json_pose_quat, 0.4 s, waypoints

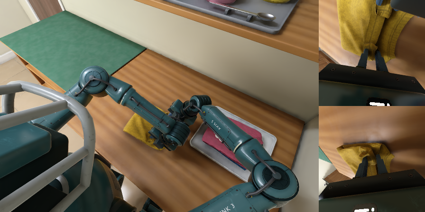R 476 -71 840, -4 50 -86, -5 -86 -50, 26. L 360 -57 840, 10 49 -87, -5 -87 -50, 22. Base. Camera 105 -229 1492, 51 30 -81, 49 -87 -1
{"right": {"position": [0.476, -0.071, 0.840], "rotation": [0.259, -0.965, 0.021, 0.024], "gripper": 0.026}, "left": {"position": [0.360, -0.057, 0.840], "rotation": [0.256, -0.965, 0.037, -0.044], "gripper": 0.022}, "base": [0.000, 0.000, 0.000]}

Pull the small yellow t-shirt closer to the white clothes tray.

{"right": {"position": [0.476, -0.078, 0.840], "rotation": [0.139, -0.990, 0.025, 0.025], "gripper": 0.036}, "left": {"position": [0.359, -0.063, 0.841], "rotation": [0.137, -0.989, 0.034, -0.042], "gripper": 0.036}}
